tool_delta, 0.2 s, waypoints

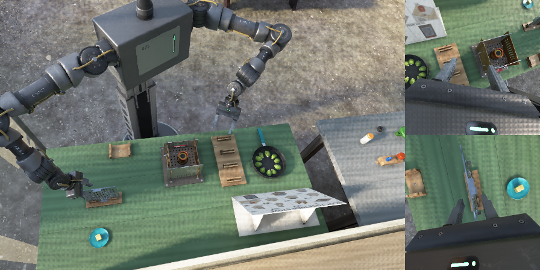R -373 1292 382, 42 91 5, 18 -3 -98, 40. L 226 1143 663, -18 82 -54, -95 0 32, 70. Base. Camera 1460, 10 87 47, 99 -11 0

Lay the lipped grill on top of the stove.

R500500499500500500460 L500500500 B500500501
